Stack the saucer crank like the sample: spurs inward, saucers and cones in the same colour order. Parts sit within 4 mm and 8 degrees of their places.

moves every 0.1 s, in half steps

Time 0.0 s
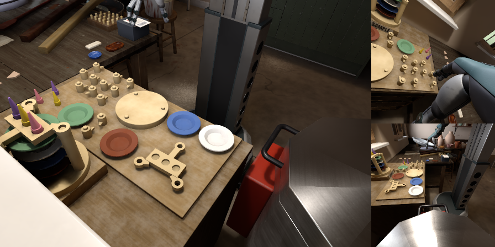C544 R473580462500600500405500468096t515488623i521606624m504606625e459449461

hold
Rm500498500
Ri498500500m500481499
Ri496500500m500456485
Ri495500500m501444462
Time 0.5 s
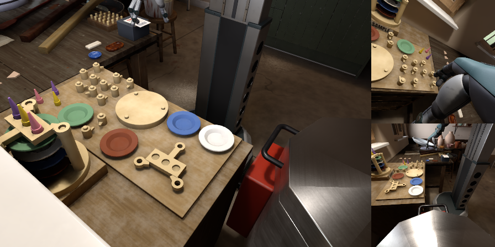C544 R473580462500600500405500468088t515488623i519605624m504575619e459449461

Ri496500500m502456455
Rm502479467
Rm501495485
Rm501498493
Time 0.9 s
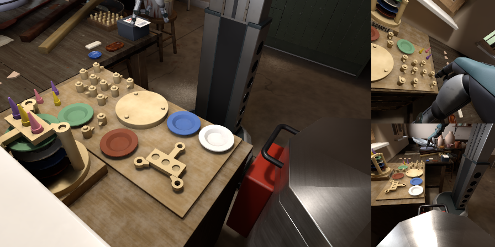C544 R473580462500600500405500468072t515488623i516605624m506544579e459449461

Rt500501501i499498501m500500495
R489494494501496501500t500511501i500483501
R468486482504490502500t500512501i500487501
R444474470508484503500t500513501i500488500
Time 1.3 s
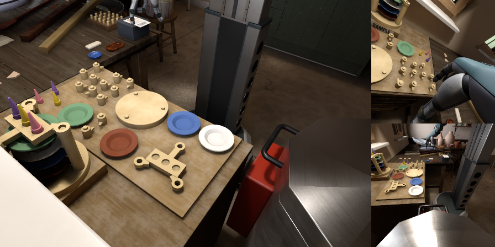C544 R468578459499600502407500463056t515496624i516591625m506544574e460446460

R422464460511480504500t500509501i500489500
R411458453512476505500i500487500
R407456452514476507500t500503498i500487500
R408456450512476508500t500507499i500488500
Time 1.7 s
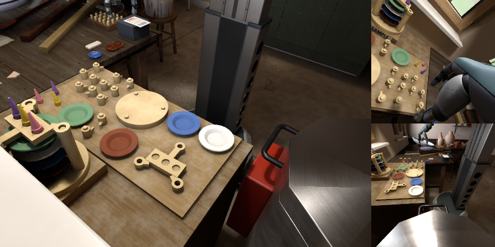C544 R449569450494599511415500448041t515505625i515578625m506544574e467430460

R408458450512478508500t500510500i500495500
R419462457509480508500t500511500i500495500
R438470466508486506500t500511500
R463482479504492504500t500510500
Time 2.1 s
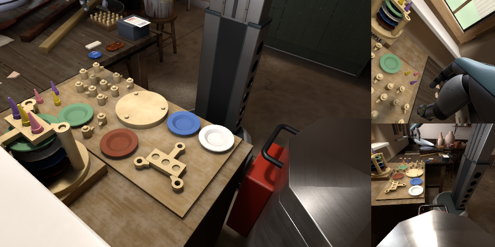C544 R434562442488598516422500438026t515517625i515572625m506543574e472423460

R484492490t500503499i500494499m500500499
Rt501514497i502483496m500500497
Rt500505499i500495499m500500499
Rt501514497i501490497m500500498
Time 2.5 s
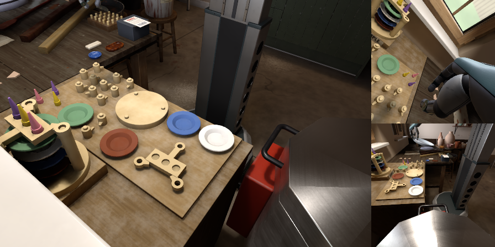C544 R433561441487598516422500437011t516527623i516562623m506543572e473422460

Rt499495501i498511502m500500502
R501502501
R500512500t499492502e500512500
R500528500e500528500
